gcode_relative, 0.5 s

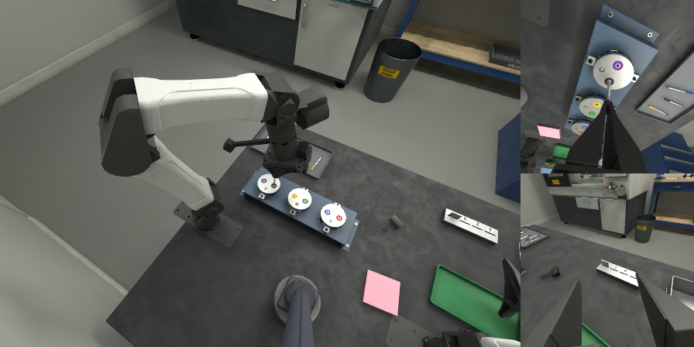R 283 -368 128, 80 53 -27, 58 -81 14, 75. L 220 178 114, 4 -24 -97, 98 19 -1, 4. Camera -99 36 633, 48 28 -83, 51 -86 0

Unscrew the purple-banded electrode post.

T2 G91 G1 X-0.2 Y0.2 Z0.1 A0.1 B-0.9 C60.0 S0.7
